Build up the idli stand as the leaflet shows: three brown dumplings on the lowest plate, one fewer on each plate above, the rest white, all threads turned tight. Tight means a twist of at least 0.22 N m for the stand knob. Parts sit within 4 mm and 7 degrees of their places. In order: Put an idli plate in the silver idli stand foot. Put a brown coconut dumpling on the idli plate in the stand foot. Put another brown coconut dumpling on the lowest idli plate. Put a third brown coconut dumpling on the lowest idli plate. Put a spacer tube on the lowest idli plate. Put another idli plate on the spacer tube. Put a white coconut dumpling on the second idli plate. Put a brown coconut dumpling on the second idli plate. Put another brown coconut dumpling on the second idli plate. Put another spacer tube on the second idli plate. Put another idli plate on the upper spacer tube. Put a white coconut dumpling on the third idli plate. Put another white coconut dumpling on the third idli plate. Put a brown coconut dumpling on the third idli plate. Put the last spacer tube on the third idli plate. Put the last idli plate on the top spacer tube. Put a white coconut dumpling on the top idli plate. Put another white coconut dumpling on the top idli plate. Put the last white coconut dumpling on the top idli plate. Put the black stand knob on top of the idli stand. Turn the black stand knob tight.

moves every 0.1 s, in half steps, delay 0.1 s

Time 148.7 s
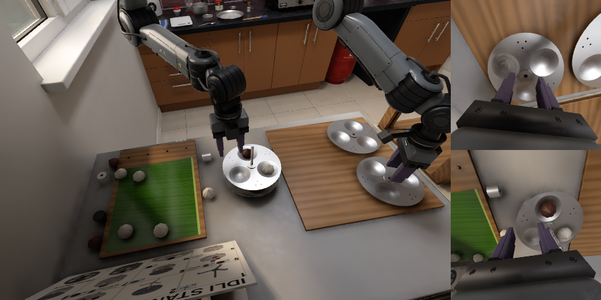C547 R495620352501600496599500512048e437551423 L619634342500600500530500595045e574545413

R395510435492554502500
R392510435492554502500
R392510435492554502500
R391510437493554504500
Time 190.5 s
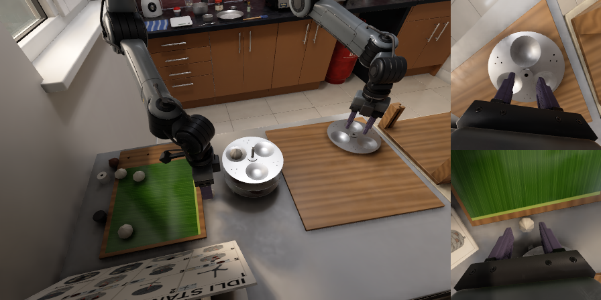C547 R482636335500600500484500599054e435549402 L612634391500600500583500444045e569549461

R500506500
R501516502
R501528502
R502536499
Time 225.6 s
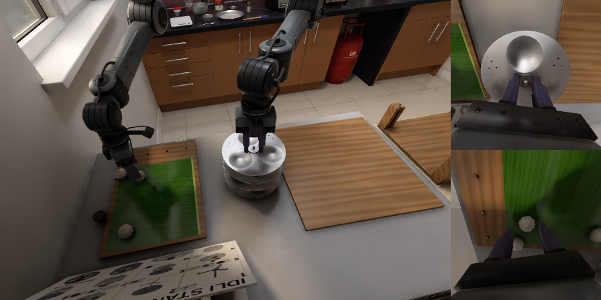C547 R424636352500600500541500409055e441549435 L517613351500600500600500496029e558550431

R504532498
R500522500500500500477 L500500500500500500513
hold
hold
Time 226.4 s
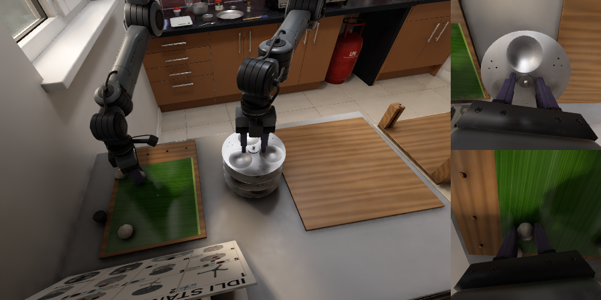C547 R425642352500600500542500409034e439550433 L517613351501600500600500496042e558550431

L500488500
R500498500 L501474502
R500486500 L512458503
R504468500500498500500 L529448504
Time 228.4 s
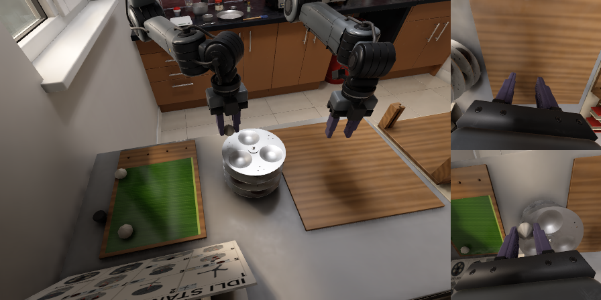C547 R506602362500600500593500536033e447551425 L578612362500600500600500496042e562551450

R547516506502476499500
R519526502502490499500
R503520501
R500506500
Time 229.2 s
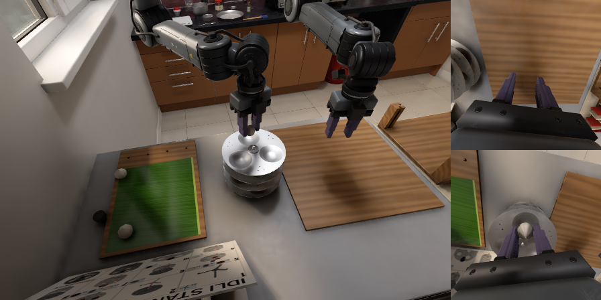C547 R515606363500600500586500551033e449551420 L578612362500600500600500496042e562551450

R500512500
R497520499
R497526499
R499522498
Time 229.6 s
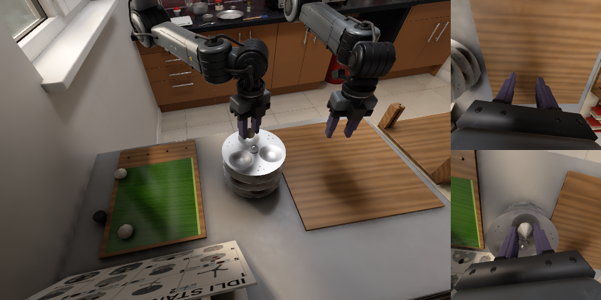C547 R514610363499600500586500551033e447551418 L578612362500600500600500496042e562551450

R502514499499500498515
hold
R498502501
hold
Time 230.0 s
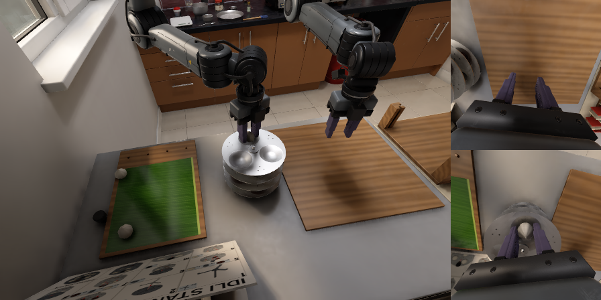C547 R515612363500600500586500551040e446551417 L578612362500600500600500496042e562551450

hold
hold
R500498500
R500488500
R500472500
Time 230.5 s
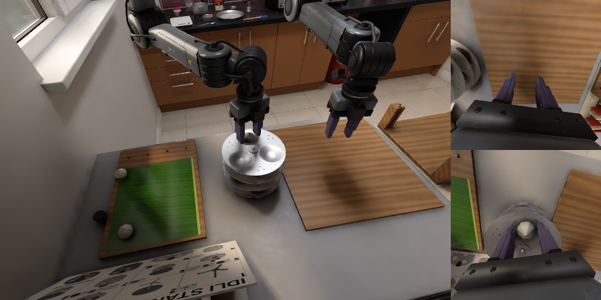C547 R514611363500600500586500551048e446551418 L578612362500600500600500496042e562551450

R500448500
R494432496
R472448483501498502500
R448476466501496502500
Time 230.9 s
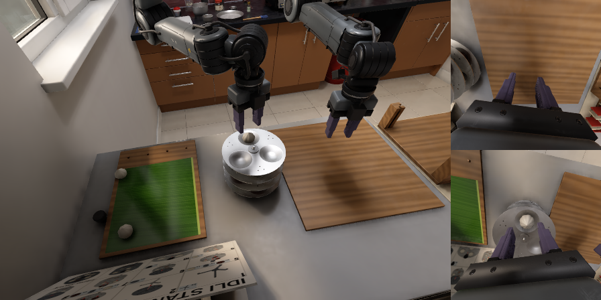C547 R512599362500600500586500551048e452551424 L579612362500600500600500496042e562551450

R430506452500496500500
R417528445498494501507
R410540444498494501500
R409540442500494500500
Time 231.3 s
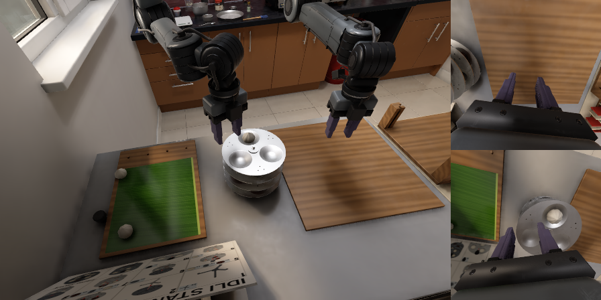C547 R494604350500600500584500555048e449551424 L578612362500600500600500496042e562551450

R411540441500494500500
R413538440498494501500
R409538442498494501500
R409538442500494500500
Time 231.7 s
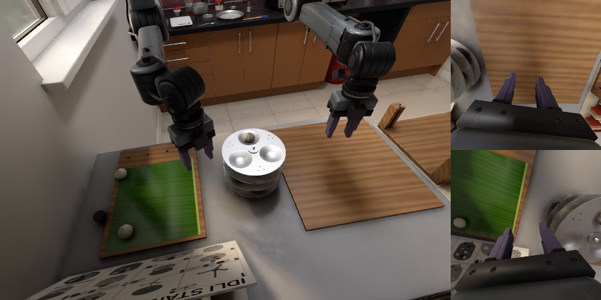C547 R474613337500600500581500559055e445551417 L578612362500600500600500496042e562551450

R412540443500494500500
R411538441498494501500e454494442
R409538442498494501500
R409538442500494500500
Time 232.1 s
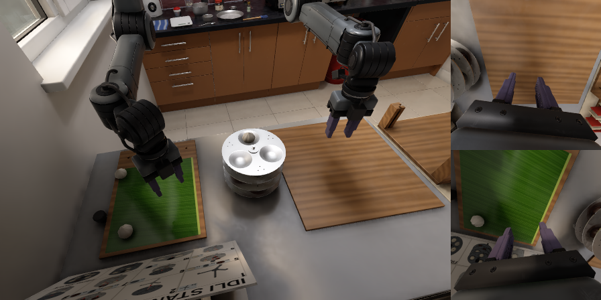C547 R455622324500600500578500562055e435550405 L578612362500600500600500496042e562551450

R412538443500494500500
R414538442498494501500
R419534448498494501500
R432528456500496500500
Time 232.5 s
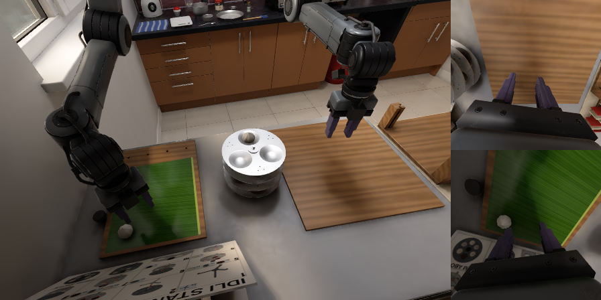C547 R436630311500600500575500566055e425545391 L578612362500600500600500496042e562551450

R451520468500498500500
R471512481
R488506493
hold
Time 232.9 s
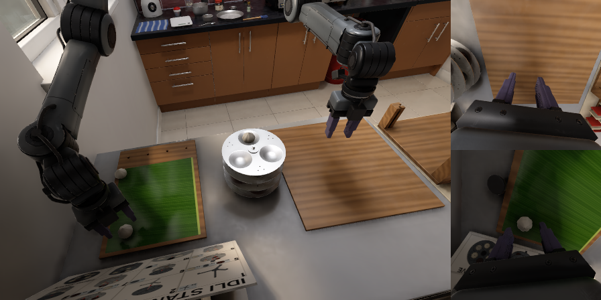C547 R428633307500600500574500567055e422541384 L578612362500600500600500496042e562551450

hold
R500500500
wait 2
R500508500
R499518498500498500500
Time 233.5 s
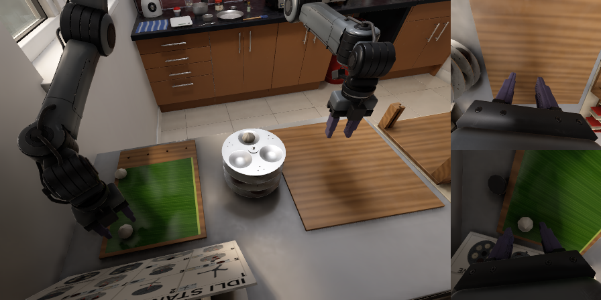C547 R428634307500600500574500567055e422541384 L578612362500600500600500496042e562551450

R499530498
R499536498
R498532501
R498520501500500500477
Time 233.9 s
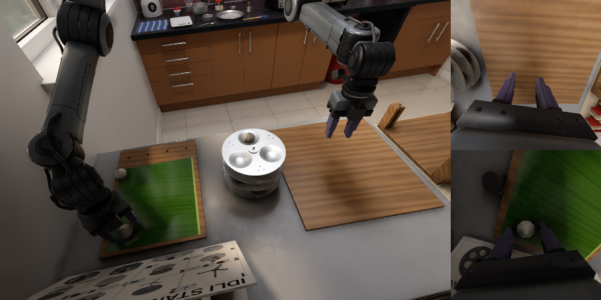C547 R428641306500600500574500567055e423540380 L578612362501600500600499496042e562551450

R498510501
hold
R502500499
hold
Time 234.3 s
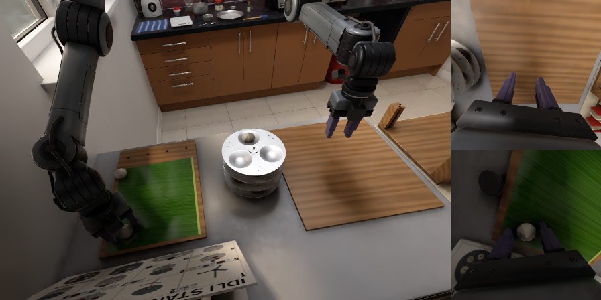C547 R428642306500600500574500568045e423539379 L578612362501600500600500496042e562551450

hold
hold
hold
hold
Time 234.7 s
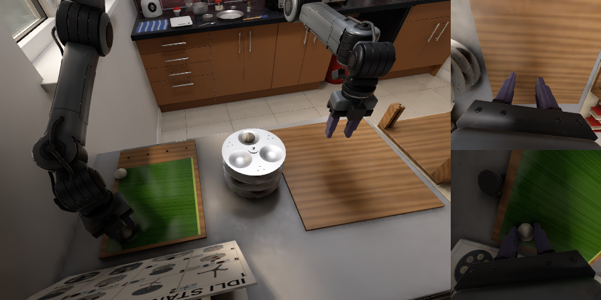C547 R428642306500600500574500568033e423539379 L578612362500600500600500496042e562551450

hold
R500498500
R500486500
R504472503500502500500
R523458511500510500500
R549448523500518500500
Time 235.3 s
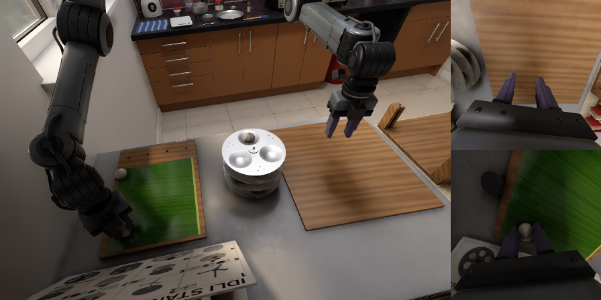C547 R429638307500600500575500566033e423542384 L578612362500600500600500496042e562551450

R575448535500526500500
R594454541500534500500
R602456546500538500500
R602456546502538499500
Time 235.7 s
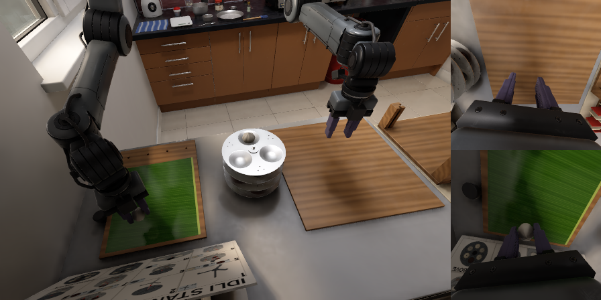C547 R446627314500600499588500548033e433549399 L578612362500600500600500496042e562551450

R601456547502538499500
R602456546500538500500 L500500500
R601456547500538500500
R600456545500538500500
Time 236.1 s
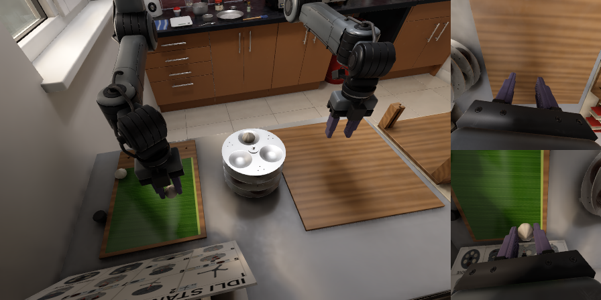C547 R468617325500600499598500521033e443551410 L578612362501600500600500496042e562551450

R602456544502536499500
R600456545502536499500
R600456545500538500500
R595460545500536500500
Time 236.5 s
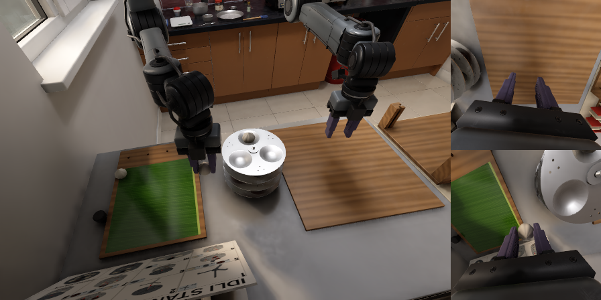C547 R490607335500600500600500492033e448551414 L578612362501600500600499496042e562551450

R583478537500530500500
R568498529500524500500
R539516516502514499500
R514524506502506499500
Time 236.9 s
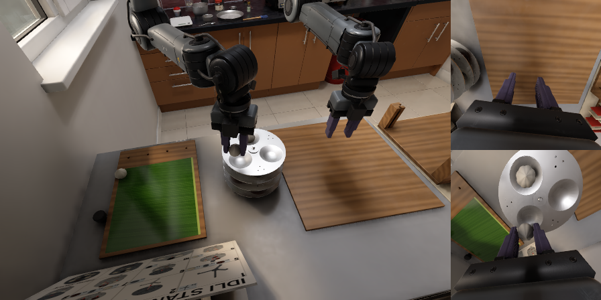C547 R507603342500600500596500471033e450551412 L578612362501600500600499496042e562551450

R501518502
R500506500
hold
hold
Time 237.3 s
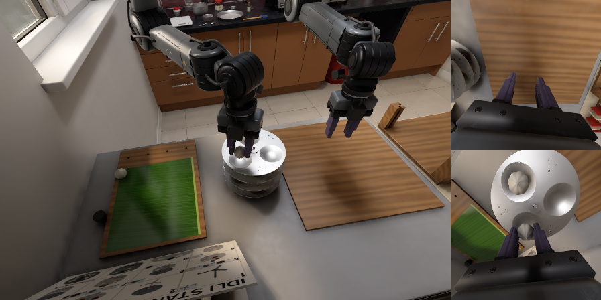C547 R508606343500600500595500469033e450551412 L578612362501600500600500496042e562551450

hold
R500506500
R501512502
R501520502
R500526500
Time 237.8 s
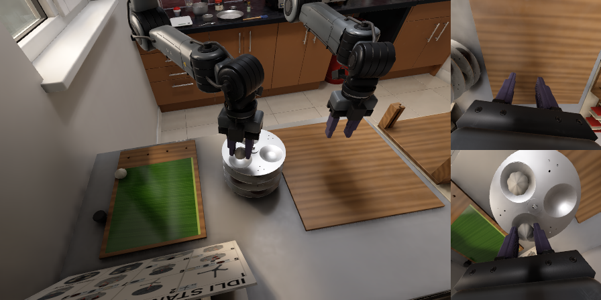C547 R508609343500600500595500470033e449551412 L578612362500600500600500496042e562551450

R498522501
R498514501500500500515
R500506500
hold
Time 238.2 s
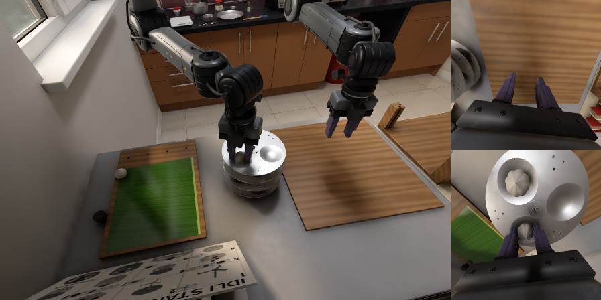C547 R508612343500600500595500470033e449551411 L578612362500600500600500496042e562551450

hold
hold
hold
R500498500
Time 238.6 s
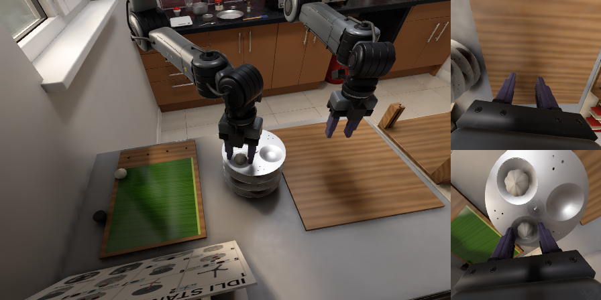C547 R508612343500600500595500470048e449551411 L578612362500600500600500496042e562551450

R500488500
R498472501
R489456501
R473450504500502500500
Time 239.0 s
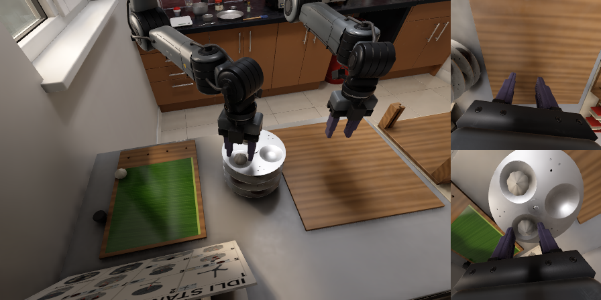C547 R507606343500600500595500470048e449551413 L578612362500600500600500496042e562551450

R444474508500504500500
R414510511500506500500
R397530512500506500500
R393536512500506500507
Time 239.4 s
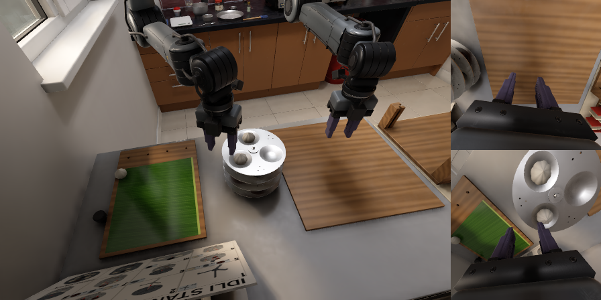C547 R490606345500600500594500466048e443551422 L578612362500600500600500496042e562551450

R393538512500506500500
R391538513499506503500
R391536513499506503500
R391536513500508500500
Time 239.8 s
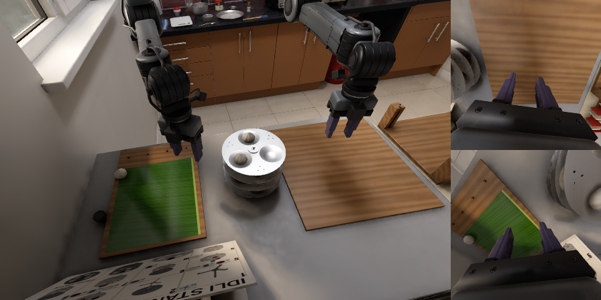C547 R465614348500600500592500462055e439550434 L578612362500600500600500496042e562551450

R393536514500508500500
R392536515500506500500
R391536513498506501500
R391538513499508503500e497500499
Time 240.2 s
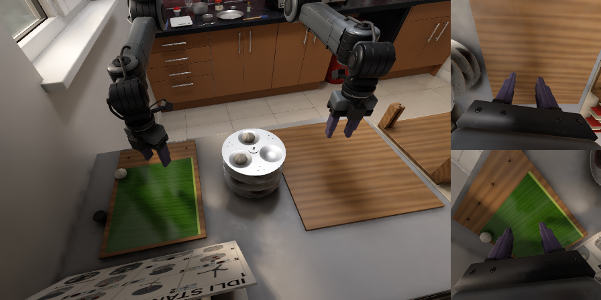C547 R441622351501600500590499457055e442549439 L578612362500600500600500496042e562551450

R391536513501506502500e490502489
R392534511500506500500
R403532512500506500500
R415530513500506500500
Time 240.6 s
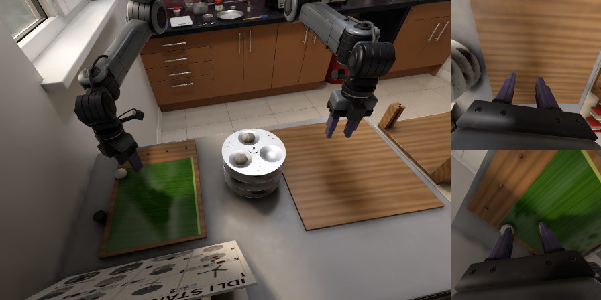C547 R418630354501600500588500452055e441549436 L578612362500600500600500496042e562551450

R436520507
R462512503499502503500
R483504502
hold
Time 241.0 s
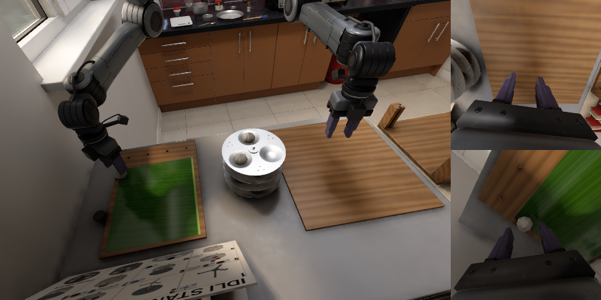C547 R408633355500600500587500451055e438550434 L578612362500600500600500496042e562551450

hold
hold
hold
R500508500
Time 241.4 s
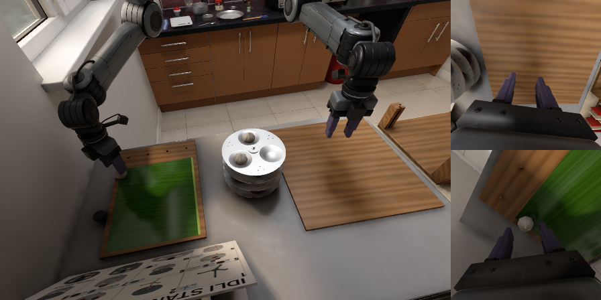C547 R408633355500600500587500451055e438550434 L578612362500600500600500496042e562551450

R501518502
R501530502
R501538502
R500532500
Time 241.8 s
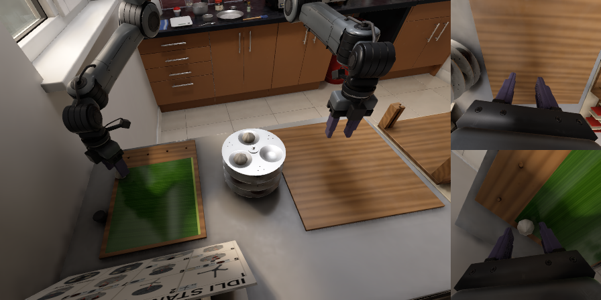C547 R408640355500600500587500451055e435550433 L578612362500600500600500496042e562551450

R502520499500500500477
R500510500
hold
R500500500
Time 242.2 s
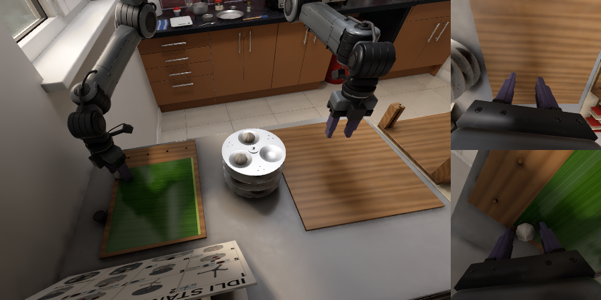C547 R408642355500600500587500451051e434550432 L578612362500600500600500496042e562551450

hold
hold
hold
hold
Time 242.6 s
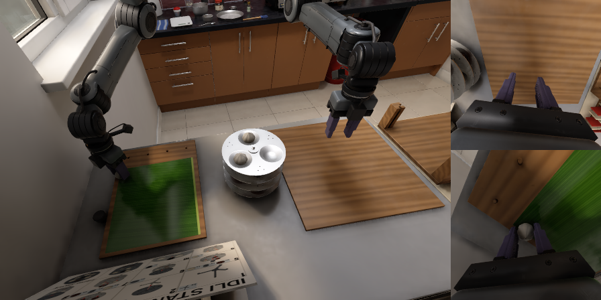C547 R409642355500600500587500451033e434550432 L578612362500600500600500496042e562551450

R500498500
R500486500
R504472500
R525458497500494500500
R551450495500488500500
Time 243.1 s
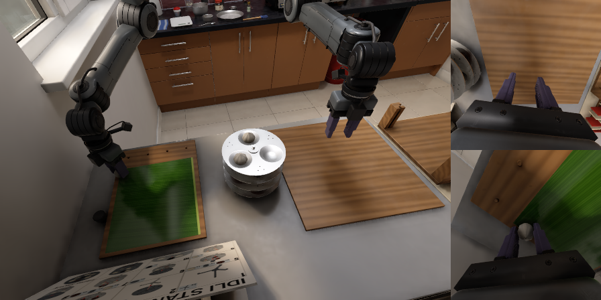C547 R409638355500600500587500451033e436549434 L578612362500600500600500496042e562551450

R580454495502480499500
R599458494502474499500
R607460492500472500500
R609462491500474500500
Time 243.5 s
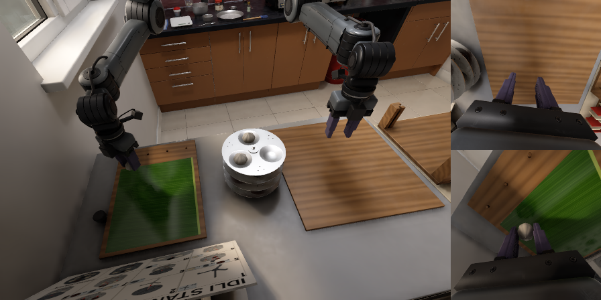C547 R428628354500600500594500466033e439548439 L578612362501600500600500496042e562551450

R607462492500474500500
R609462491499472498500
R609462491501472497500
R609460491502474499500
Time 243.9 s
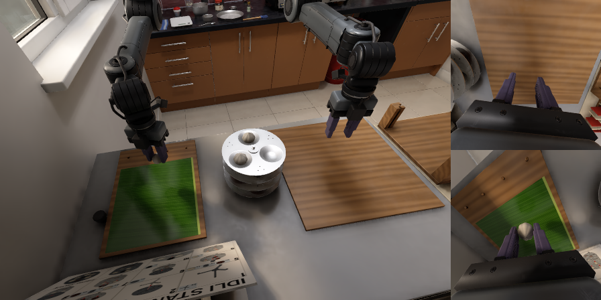C547 R452619352500600500599500487033e438549438 L578612362501600500600500496042e562551450

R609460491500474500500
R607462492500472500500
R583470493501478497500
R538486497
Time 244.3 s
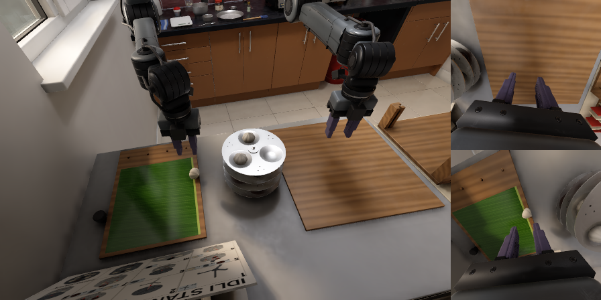C547 R476610351499600500600501507032e439550431 L578612362501600500600499496042e562551450

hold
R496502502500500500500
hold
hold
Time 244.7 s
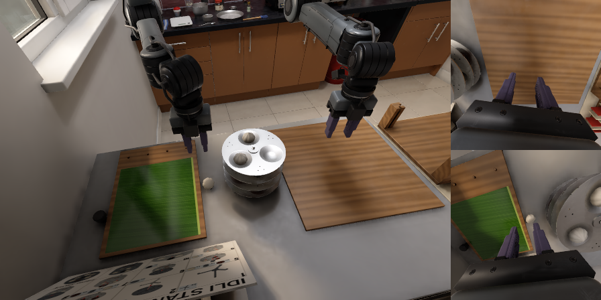C547 R478610350500600500600500509032e440550431 L578612362500600500600500496042e562551450

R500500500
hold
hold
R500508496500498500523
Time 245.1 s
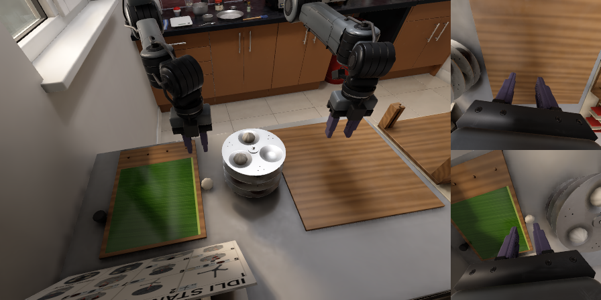C547 R478610350500600500600500509032e440550431 L578612362500600500600500496042e562551450

R498518492
R498534483499496498500
R498548477501494497500
R498562472501492497500
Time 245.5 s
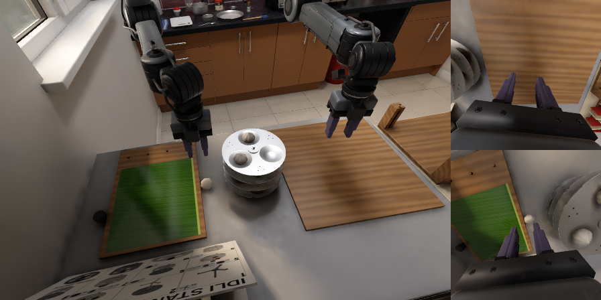C547 R478615348501600500599499512033e439551427 L578612362500600500600500496042e562551450

R498570472501492497500
R497568481499496498500
R498558492499498498500
R500542500
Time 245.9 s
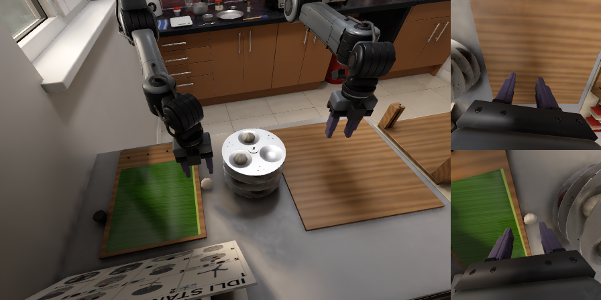C547 R478630343502600501599498516055e437551419 L578612362501600500600499496042e562551450

R500526500
hold
R500502500
hold
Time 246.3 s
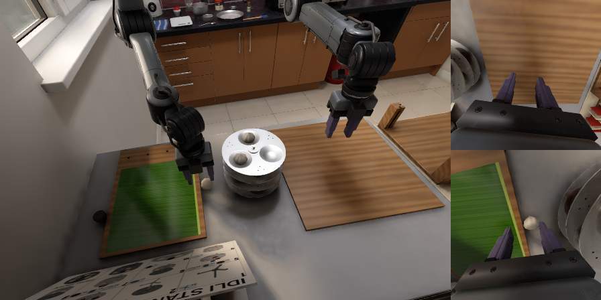C547 R478635343503600501599497516055e437551417 L578612362501600500600500496042e562551450

hold
hold
R505506502
R510514502
R512528503498500501500
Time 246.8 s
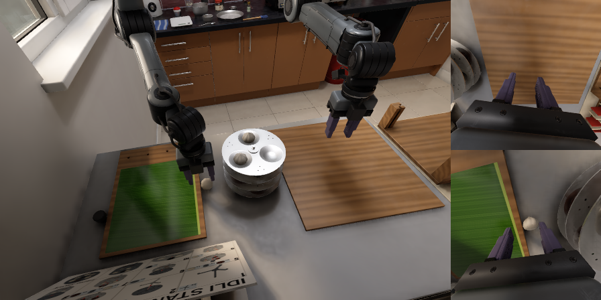C547 R479637343503600501599497516055e437551417 L578612362500600500600500496042e562551450

R511536504499500503500
R505532502
R502522499500500500477
hold
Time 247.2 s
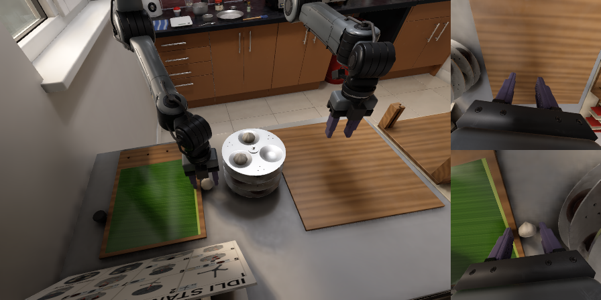C547 R480643343502600500599498516055e437551413 L578612362501600500600499496042e562551450

hold
R500500500
hold
hold
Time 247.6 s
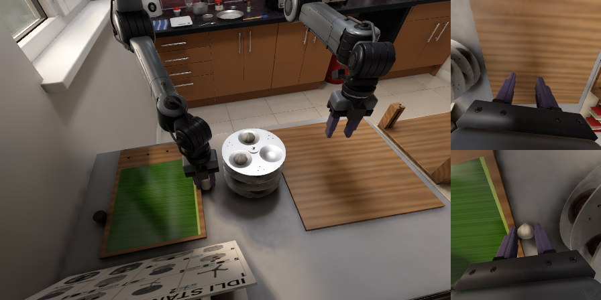C547 R480644344502600500599498516034e437551413 L578612362500600500600500496042e562551450

hold
hold
R500500500
R498492501
R497482499
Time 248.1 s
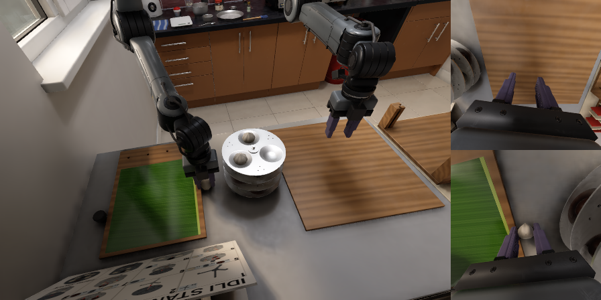C547 R480643344502600500599498516033e437551413 L578612362500600500600500496042e562551450

R493468499503496501500
R488460497507486501500
R474470497515470504500
R462486496524454508500
